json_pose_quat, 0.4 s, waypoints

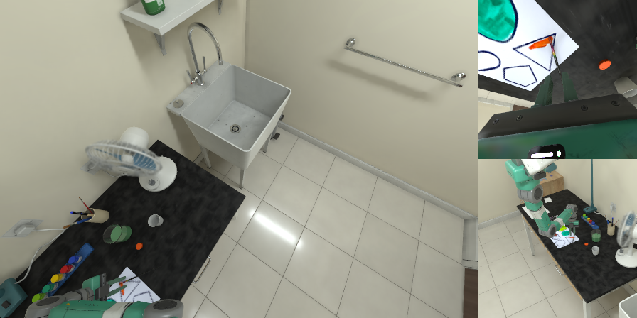R -163 331 68, 28 -20 -94, 58 81 0, 20. Base. Camera 251 33 868, 36 23 -91, 55 -84 0
{"arm": {"position": [-0.163, 0.331, 0.068], "rotation": [0.167, 0.301, 0.937, -0.053], "gripper": 0.020}, "base": [0.000, 0.000, 0.000]}

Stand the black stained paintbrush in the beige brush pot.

{"arm": {"position": [-0.162, 0.332, 0.018], "gripper": 0.019}}
